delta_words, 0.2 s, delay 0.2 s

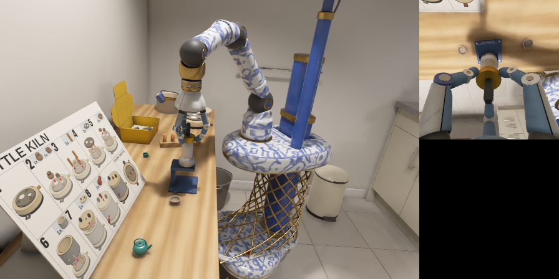R -38 342 791, 0 100 0, 58 0 82, 40, tips 0 -30 146, 24 14 146, -22 13 146. Base. Camera 1368, 3 40 92, 100 -8 0

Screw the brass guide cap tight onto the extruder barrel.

R right 0 cw 45 close 15t500518492i477487487m522487487 B500500500
